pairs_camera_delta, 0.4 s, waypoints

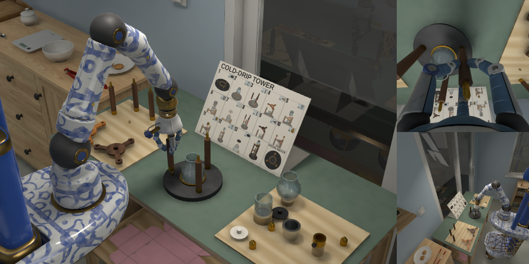R -95 55 1872, 2 77 63, -28 -60 75, 16, tips 0 -14 146, 16 9 146, -13 8 146. Base. Camera 1256, -1 -82 -57

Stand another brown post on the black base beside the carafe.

position x=+3 y=+1 z=+3 rotation rx=-0.5 ry=-0.2 rz=+0.4 grip=-15 thumb thumb_x=+0 thumb_y=+16 thumb_z=-8 index index_x=-20 index_y=-12 index_z=-12 middle middle_x=+19 middle_y=-11 middle_z=-12 | base forward=+0 left=+0 turn_left=+0.0
